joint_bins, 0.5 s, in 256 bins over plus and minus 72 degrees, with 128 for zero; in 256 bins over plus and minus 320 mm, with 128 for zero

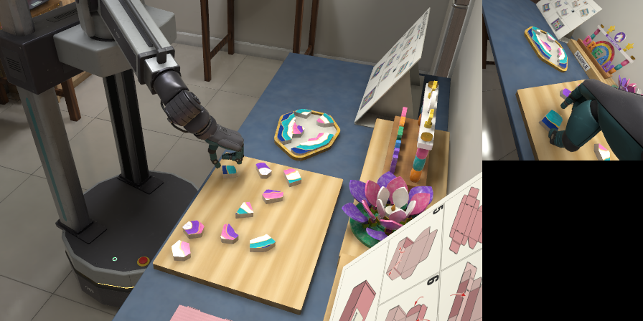R joints 25 73 32 39 -66 -87, 558 -114 861, 1 0 -100, 67 74 1, 24, tips 15 18 122, 15 77 123, 6 36 87, -8 31 78, -18 32 70. Torso joints 709. Base. Camera 1160 -957 1682, -44 65 -62, 83 56 0

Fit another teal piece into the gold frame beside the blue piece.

128 128 128 128 128 128 66 128 128 128 128 128 128 128 128 128 128 128 128 128 128 128 128 128 128 128
